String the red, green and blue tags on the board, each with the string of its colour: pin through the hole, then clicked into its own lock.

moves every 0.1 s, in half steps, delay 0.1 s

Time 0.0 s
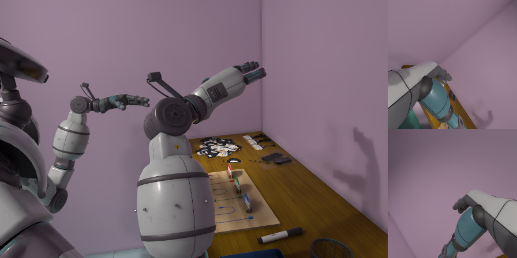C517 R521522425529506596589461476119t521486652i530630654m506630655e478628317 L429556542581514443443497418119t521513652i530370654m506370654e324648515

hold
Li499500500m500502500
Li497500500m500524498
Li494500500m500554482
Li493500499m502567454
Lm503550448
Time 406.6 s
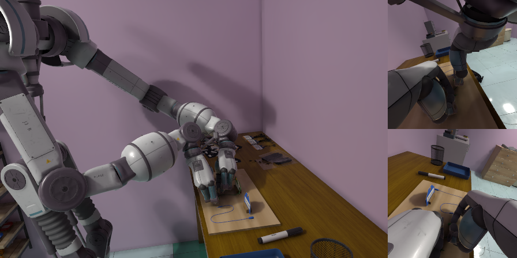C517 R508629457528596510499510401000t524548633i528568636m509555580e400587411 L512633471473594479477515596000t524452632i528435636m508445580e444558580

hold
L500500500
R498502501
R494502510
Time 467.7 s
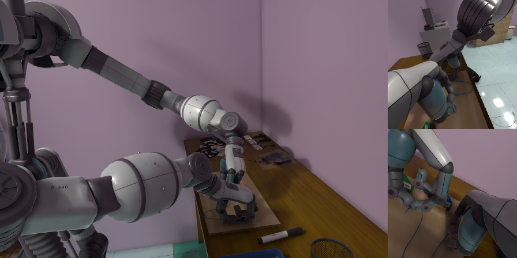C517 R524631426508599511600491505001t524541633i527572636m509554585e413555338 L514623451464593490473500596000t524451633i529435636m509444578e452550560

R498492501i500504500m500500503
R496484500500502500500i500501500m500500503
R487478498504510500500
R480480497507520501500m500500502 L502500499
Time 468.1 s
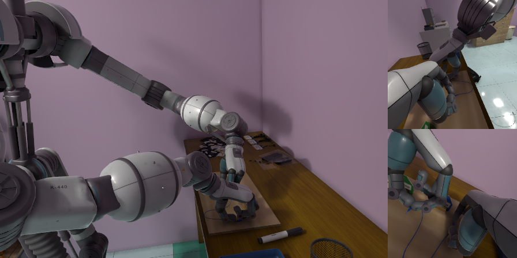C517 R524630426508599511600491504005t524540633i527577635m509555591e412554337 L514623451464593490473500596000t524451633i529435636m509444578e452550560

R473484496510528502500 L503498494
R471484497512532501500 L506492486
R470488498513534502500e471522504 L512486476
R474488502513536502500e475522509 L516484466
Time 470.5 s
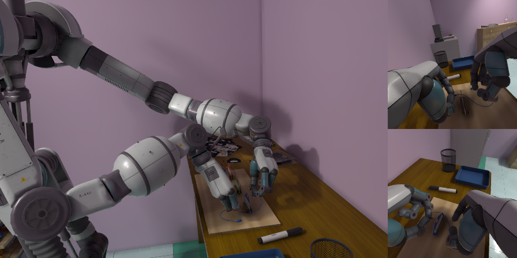C517 R522621439539586534516531406005t524540633i527577635m509555592e405584381 L540622441468591474472517594000t524452633i528435636m509444578e460549534

L499504503
R504500503
hold
L499500498
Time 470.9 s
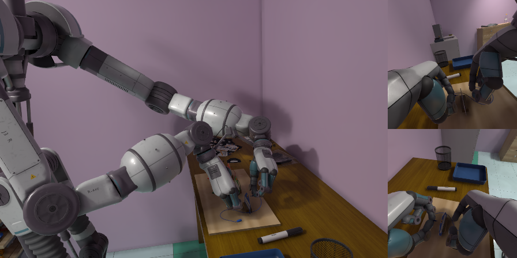C517 R526621441542585533504534406005t524540633i527577635m509555592e406585386 L540623442468591474472517594000t524452633i528435636m509444578e460549534

hold
hold
R502498499
R502496499500502500500 L500498500
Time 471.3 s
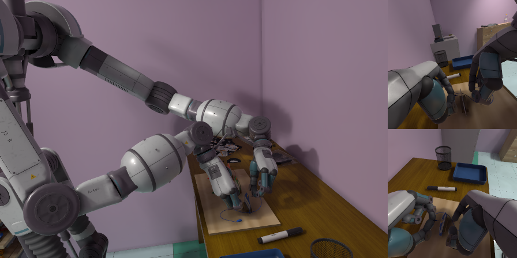C517 R526621441542585533504534406005t524540633i527577635m509555592e406585386 L540623441468591474472517594000t524452633i528435636m509444578e460549534

hold
hold
hold
R502500499 L498500501
R506500499
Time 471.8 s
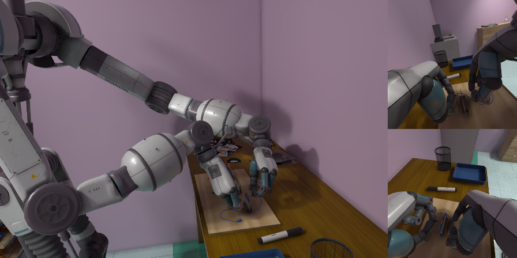C517 R526621441542585532504534406005t524540633i527577635m509555592e407585387 L540622441468591474472517594000t524452633i528435636m509444578e460549534

R510498502 L497500499
R513498502 L496498497
R512500501
R507500501 L497500499
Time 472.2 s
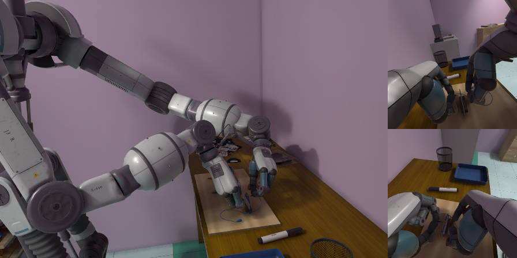C517 R528620441542585532504534406005t524540633i527577635m509555592e408585388 L539622441468591474472517594000t524452633i528435636m509444578e460550535

hold
L498500501
hold
hold
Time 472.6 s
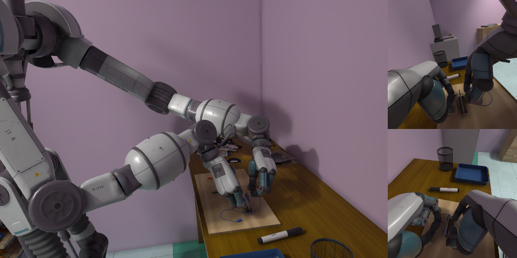C517 R529620442542585532504534406005t524540633i527577635m509555592e409584388 L539622441468591474472517594000t524452633i528435636m509444578e460550535

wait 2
R503500501 L499500498
R507500501 L497500499
R509500500 L495500498
R509500500 L493500499
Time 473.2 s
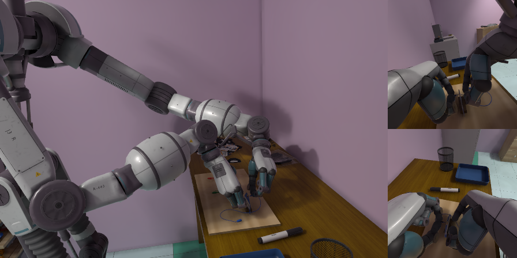C517 R530620442542585532504534406005t524540633i527577635m509555592e409584388 L538622441468591474472517594000t524452633i528435636m509444578e460550535

R509500500 L490500498
R507498501e507494496 L490500498
L491500500
L491498500
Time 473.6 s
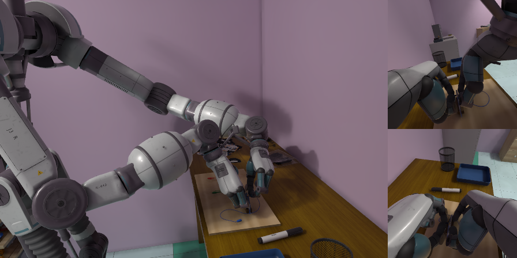C517 R531620442542585532504534406005t524540633i527577635m509555592e411583389 L537622441468591474472517594000t524452633i528435636m509444578e459551537

L491500500
L495500498
hold
hold
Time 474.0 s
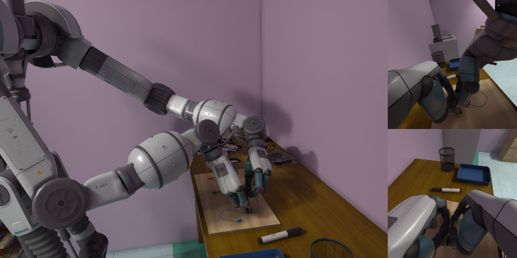C517 R531620442542585532504534406005t524540633i527577635m509555592e411583388 L535622441468591474472517594000t524452633i528435636m509444578e458551539

hold
L497500499
R499500498
hold
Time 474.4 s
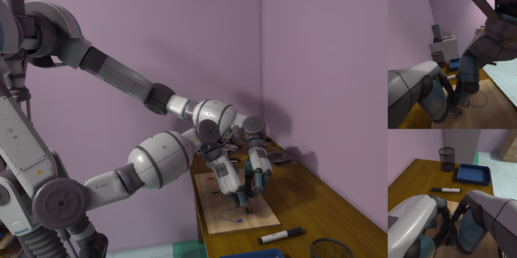C517 R531620442542585532504534406005t524540633i527577635m509555592e411583388 L535622441468591474472517594000t524452633i528435636m509444578e458551539

R502500499
hold
hold
Rt501502500i500498500
Rt500505500i500495500
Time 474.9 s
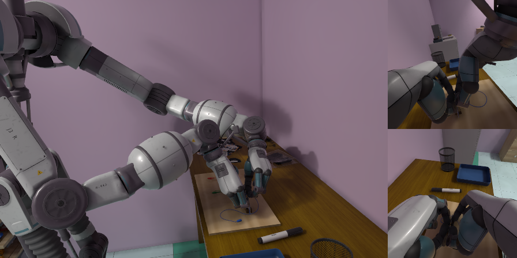C517 R531620441542585532504534406005t524540633i527577635m509555592e411583388 L535622441468591474472517594000t524452633i528435636m509444578e458551539

hold
Ri501495500
Rt501503500i501495500
Rt501503500i501495500
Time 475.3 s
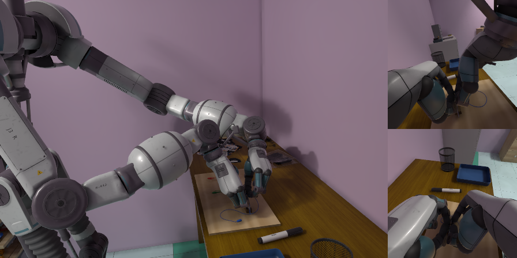C517 R531620441542585532504534406000t524544633i527572635m509555592e411583388 L535622441468591474472517594000t524452633i528435636m509444578e458551539

Rt500503500i500495500
Rt500504500i500495500
Rt500504500
Rt500501500i500499499
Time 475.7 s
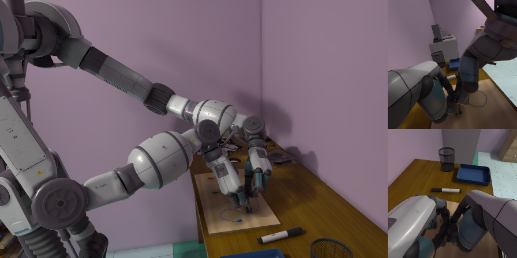C517 R531620441542585532504534406000t524547633i527568636m509555592e411583388 L535622441468591474472517594000t524452633i528435636m509444578e458551539

Rt501503498i501496497m500500499
Rt501506496i502492495m500499496
Rt501509494i502489494
Rm500500496
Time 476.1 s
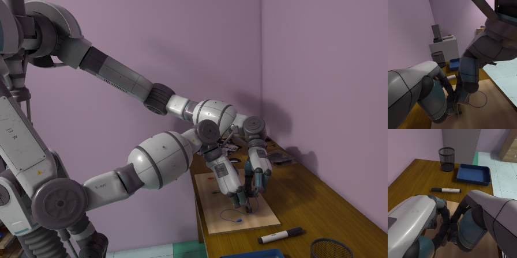C517 R531620441542585532504534406000t524549633i528567635m509554591e411583388 L535622441468591474472517594000t524452633i528435636m509444578e458551539

Rt501509495m500500496
Rm500500496
Rm500500496
Rm500500496
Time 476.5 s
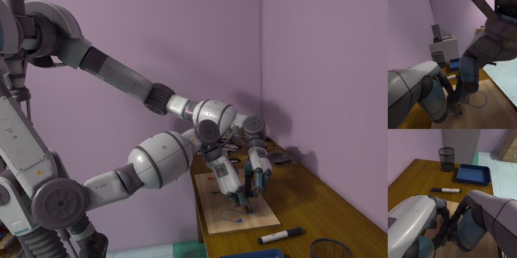C517 R531620441542585532504534406000t524549633i528566635m509554586e411583388 L535622441468591474472517594000t524452633i528435636m509444578e458551539

hold
Rm500500496
hold
hold
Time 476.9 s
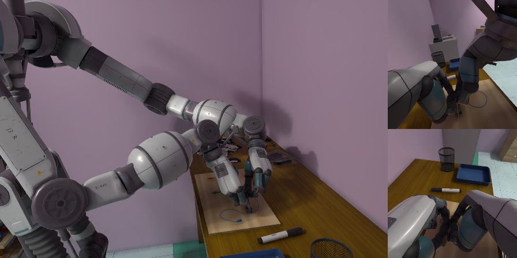C517 R531620441542585532504534406000t524549633i528566635m509554582e411583388 L535622441468591474472517594000t524452633i528435636m509444578e458551539

Rm500502498 Lt501494497i501506497
Lt501495498i501505498
Lt501496498i501504498m500500501
Lt501497498i501503498m500501502
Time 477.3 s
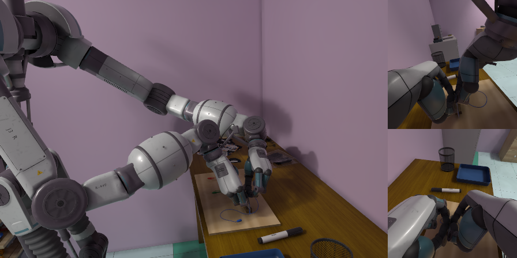C517 R531620441542585532504534406000t524549633i528566635m509556578e411583388 L535622441468591474472517594000t524452633i528435636m509444578e458551539

L497502499t501498499m500501504
Lt500498499m500501505
Lt500499500i500502499m500501505
R500500500 Lm500500504
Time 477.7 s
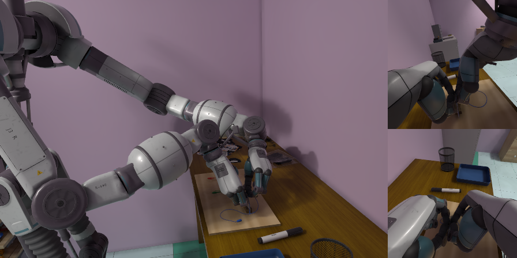C517 R531620441542585532504534406000t524549633i528566635m509556578e411583388 L535622441468591474472517594000t525452633i528435636m509445583e458551539

R497500499 Lm500500504
R496500500 Lm500500503
R493500499 Lm500500503
R493500499t501507496i501494497
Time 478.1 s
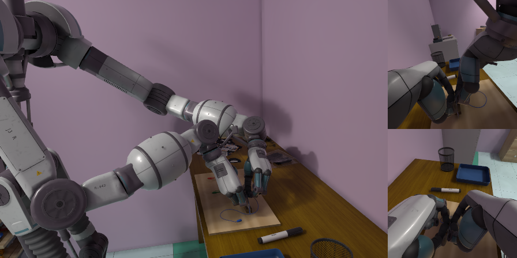C517 R530620441542585532504534406000t524549633i528565635m509556578e410583388 L535622440468591474472517594000t524452633i528435636m509446588e457551539

R495500498t501504498i501497499 Lm500500502
hold
hold
hold
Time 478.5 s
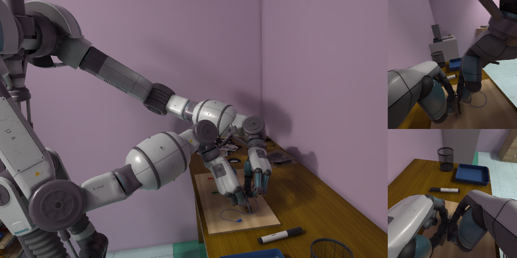C517 R529620441542585532504534406000t525549633i528565635m509556578e409584388 L535622441468591474472517594000t524452633i528435636m509446590e457551539

Lt499500500i500501499m500500501
Lt500503500i500496499m500500502
R500498500 Lt500506500i499491499m500500503
Lt500507500i499490499
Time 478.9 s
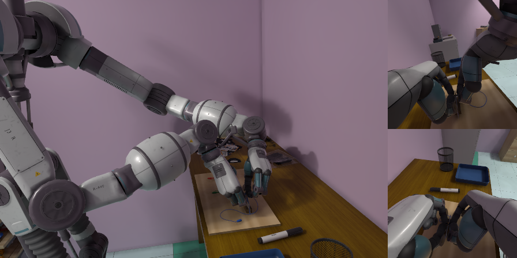C517 R529620441542585532504534406000t525549633i528565635m509556578e409584388 L535622441468591474472517594000t524453633i528433635m509446591e457551539

Rt500505498i500495498 Li499492500
Rt500504498i500496498
hold
Rt501505498
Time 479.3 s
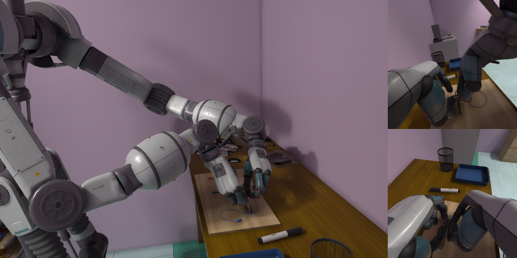C517 R529620441542585532504534406000t524549633i528564635m509556578e409584388 L535622441468591474472517594004t524459633i527424635m509446593e457551539

hold
hold
R496500500 L500494500
R491500500 L503486501
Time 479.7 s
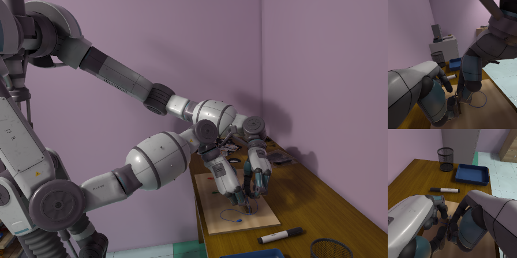C517 R529620441542585532504534406000t524549633i528565636m509556578e409584388 L535622441468591474472517594005t524460633i527423635m509446593e457551539

R481502499 L504476503
R471504497497498499500 L505468504e508484516
R455510497487498498500 L498468517503500501500e508480528
R440518498476496497500 L487474534511502503500e506480540
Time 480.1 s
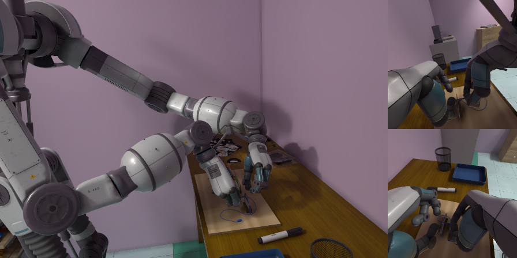C517 R525621441543585531504532406000t524549633i528565636m509556578e406585386 L535617441468591474472517595005t524460633i527423635m509446593e458550541

R430526501470496498500i501495497 L475486547516504505500
R425530499467496497500t501506497i501494497e468510483 L471492552518504504500
R438526499469496496500t501507496i501493496e477504483 L475488547517504502500
R454526499474496498500t501508496 L480492535514504504500
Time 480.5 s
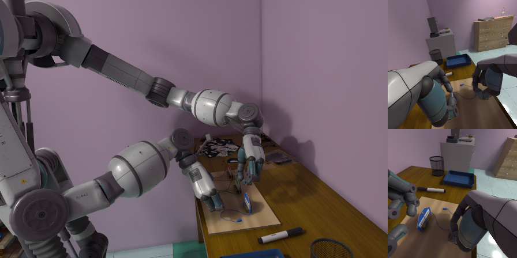C517 R510626439544589513508511401000t524549633i528565636m509556578e400587383 L530613452466593485474505596005t524460633i527423635m509446593e458546551

R480524501481496499500t502509496i502491495 L486500521509504504500
R507520501t502510495i502490494 L494502510
R522512502
R519506501i502491494
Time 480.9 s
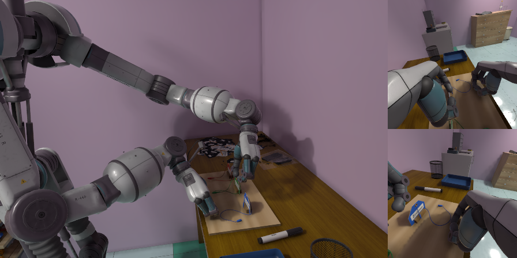C517 R507631439546589504510500400000t524550633i528565636m509556578e398587382 L528613456464593491476500597005t524460633i527423635m509446593e458544555

R510504502t501506497i501494496m500501498
Rt500501499i500499499m500501497
Rm500499501
Ri501499499m500498505
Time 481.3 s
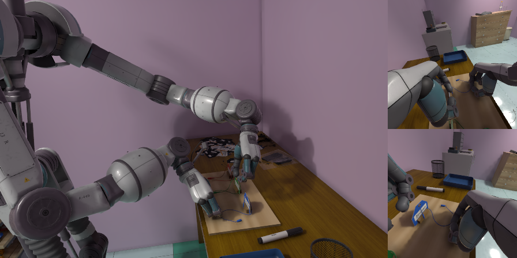C517 R509631439545589505510500401000t524549633i528565636m509557576e400587384 L528613456464593491476500597005t524460633i527423635m509446593e458544555

Rt501501499i501499499m500498507
Rm500499505
Rm500500503
Rm500500502
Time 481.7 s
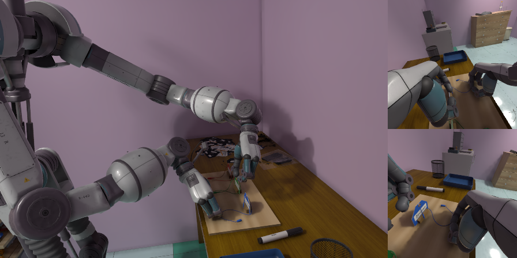C517 R509631439545589505510500401000t524549633i529565635m509555583e400587384 L528613456464593491476500597005t524460633i527423635m509446593e458544555

hold
Rm500500501
Rm500500501
hold
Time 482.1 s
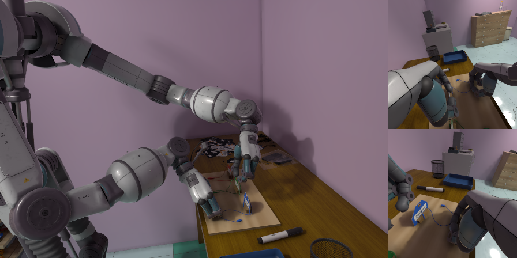C517 R509631439545589505510500401000t524549633i529565635m509555585e400587384 L528613456464593491476500597005t524460633i527423635m509446593e458544555

hold
hold
hold
hold
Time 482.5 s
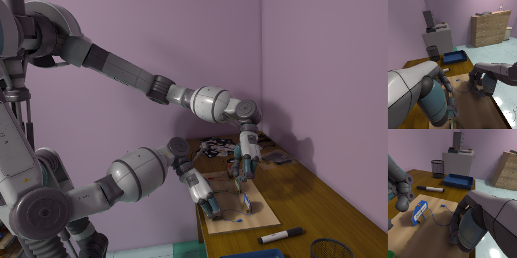C517 R509631439545589505510500401000t524549633i529565635m509555585e400587384 L528613456464593491476500597005t524460633i527423635m509446593e458544555

hold
hold
hold
hold
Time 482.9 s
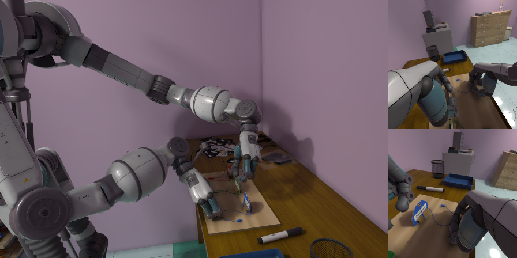C517 R509631439545589505510500401000t524549633i529565635m509555585e400587384 L528613456464593491476500597005t524460633i527423635m509446593e458544555

R503498501i500499499
R503494501t500498500i500503500m500500502
R504488500t500493500i499508500m500500505
R507486501t500490501i499511501m500500507
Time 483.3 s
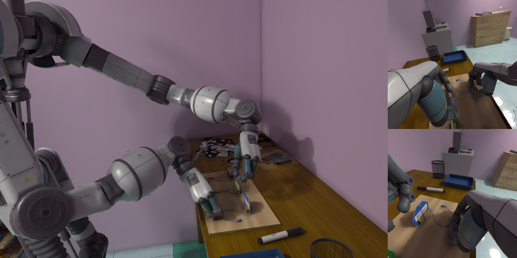C517 R510630439545589505510500401000t524548633i528567635m509555586e400587384 L528613456464593491476500597005t524460633i527423635m509446593e458544555

R517488502i498509500
R528492506t500496500
R537494505t500499500e532490513
R542496507e534488513
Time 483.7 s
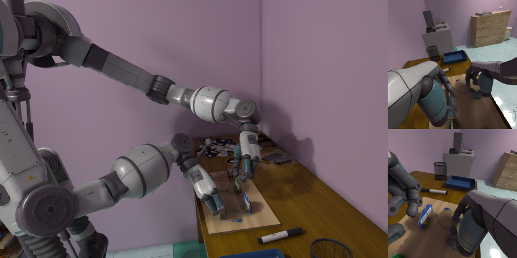C517 R514628440545589505510500401006t524539633i527577635m509555592e403586385 L528613456464593491476500597005t524460633i527423635m509446593e458544555

R544496506e534490518
R542498507t500501500i500499500e531492520 L500500500
R535498506e525492516
R525496505
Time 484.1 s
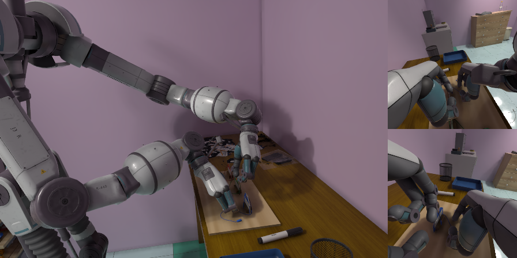C517 R522628441545589504510500400006t524539633i526577635m509555592e410584389 L528613456463593491476500597005t524460633i527423635m509446593e458544555

R513498502
hold
hold
hold
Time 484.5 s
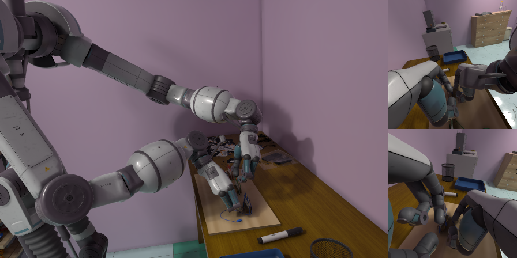C517 R525627442545589505510500401005t524540633i526577635m509555592e412583391 L528613456463593491476500597005t524460633i527423635m509446593e458544555

R504500500500502500500 L503498501
R507502501500506500500 L504498503
R510502502500508500500 L506496503
R512502501500510500500 L507496505
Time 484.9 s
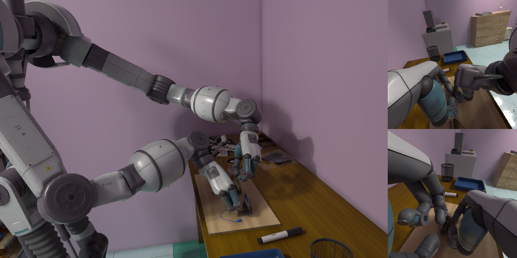C517 R526627442545589503507500400005t524540633i526576635m509555592e413583392 L528612456464593491476500597005t524460633i527423635m509446593e458543555

R514502501500510500500 L507494505
R514502501500508500500 L507494505
R512502501 L508494507
R507502501 L507496505
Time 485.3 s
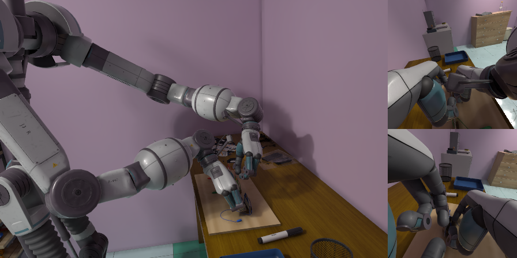C517 R529628442545589501501500400005t524540633i526576635m509555592e415583396 L530611457464593491476500597005t524460633i527423635m509446593e459543555

R505502502 L506496503
L504496503
R503500501
L501500502
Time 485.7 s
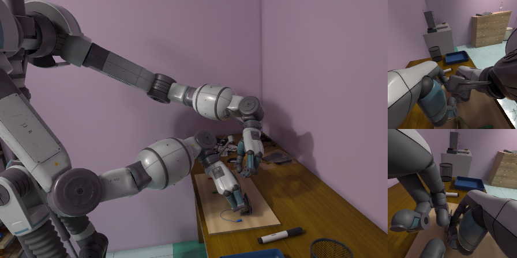C517 R530628443545589501501500400005t524540633i526576635m509555592e416582397 L531610458464593491476500597005t524460633i527423635m509446593e459542555

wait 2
Rt500501500i500498500
R502502499t500504500i500495500
hold
Rt500504500i500495500
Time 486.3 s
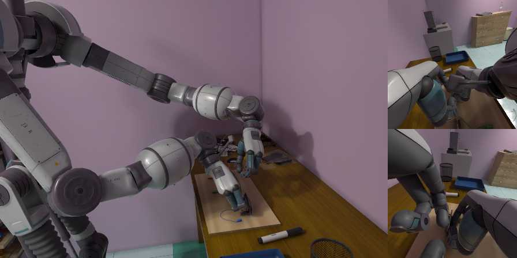C517 R531628443545589501501500400003t524541633i527575635m509555592e416582397 L531610458464593491476500597005t524460633i527423635m509446593e460542555

Rt500503500i500495500
Rt500503500i501495500
Rt500503500i500495500
Rt500503500
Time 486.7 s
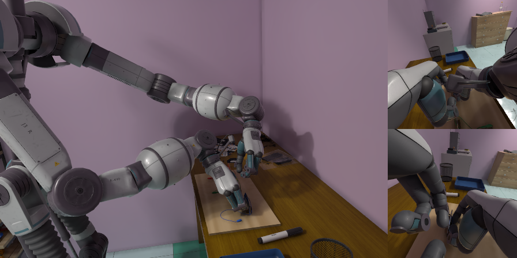C517 R531628443545589501501500400000t524545633i527568635m509555592e416582397 L531610458464593491476500597005t524460633i527423635m509446593e459542555

Rt500500501i500500501
Rt501503498i501496498m500500499
Rt501507497i501492496m500499496
Rt502510495i502490494
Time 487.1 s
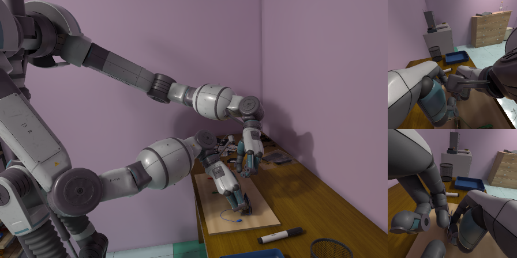C517 R531628442545589501501500400000t524547633i528566636m509555592e416582397 L531610458464593491476500597005t524460633i527423635m509446593e459542555

Rm500500496
Rm500500496
Rm500500496
R500500500m500500496
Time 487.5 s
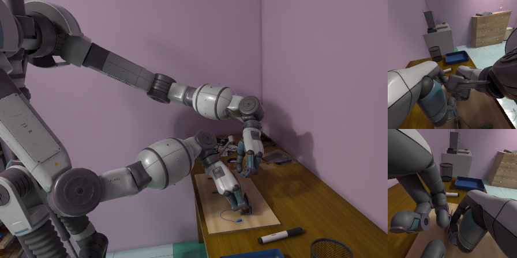C517 R531628442545589501501500400000t524547633i528566635m509554587e416582397 L531610458464593491476500597005t524460633i527423635m509446593e460542555

R498498501m500500496
R496496500t501509496i502491495m500500496
R493494499t501505498i501494497m500500496
R487494498t501504498i501495498m500501497
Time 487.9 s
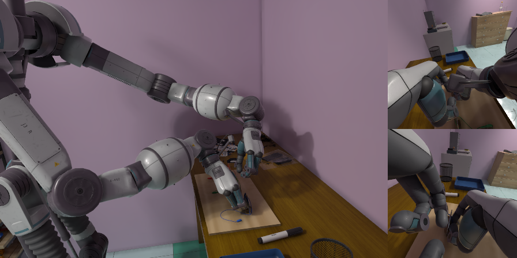C517 R530628443545589501501500400000t524547633i528566635m509554582e416582397 L531610458464593491476500597005t524460633i527423635m509446593e460542555

R485492497499500503500
R480492497498498505500m500501499e496500484
R476492497498494508500m500501499
R469496496497492511500
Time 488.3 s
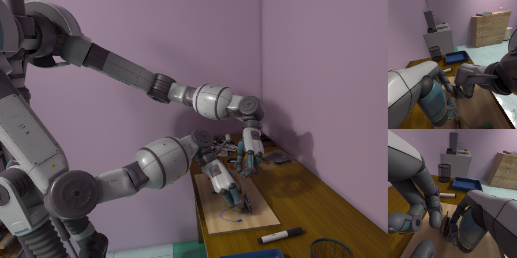C517 R527626442544590501502500400000t524547633i528565636m509555579e414583395 L531610458464593491476500597005t524460633i527423635m509446593e460542555

R466498496496494514500
R463498495497494515500
R460498494495494516500
R459502495493494517500
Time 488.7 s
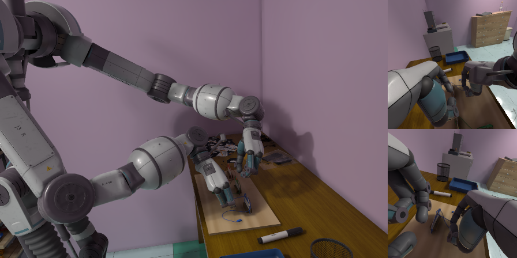C517 R519626441536593500507498400000t524547633i528565636m509556578e412583392 L531610458464593491476500597005t524460633i527423635m509446593e460542555

R459502495493494517500t501506498i501494497e494498485
R463502495494494514500t501507497i501493496e496498484
R472500494495496512500t501508496
R480504497498498510500t501507497
